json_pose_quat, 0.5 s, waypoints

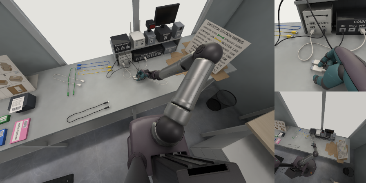R 551 86 22, -7 67 -74, 99 11 0, 13, tips 15 27 124, 15 66 125, 7 44 75, -10 40 66, -21 39 60. Base. Head -6 61. Camera 7 145 754, 48 -5 -87, -11 -99 0
{"arm": {"position": [0.551, 0.086, 0.022], "rotation": [0.267, -0.622, -0.695, -0.242], "gripper": 0.013, "thumb": [0.015, 0.027, 0.124], "index": [0.015, 0.066, 0.125], "middle": [0.007, 0.044, 0.075], "ring": [-0.010, 0.040, 0.066], "little": [-0.021, 0.039, 0.060]}, "base": [0.000, 0.000, 0.000], "head": [-0.111, 1.061]}

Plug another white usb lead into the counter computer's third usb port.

{"arm": {"position": [0.537, 0.085, 0.015], "rotation": [0.269, -0.623, -0.694, -0.239], "thumb": [0.015, 0.027, 0.125], "index": [0.015, 0.068, 0.125], "middle": [0.007, 0.044, 0.074], "little": [-0.021, 0.039, 0.059]}}
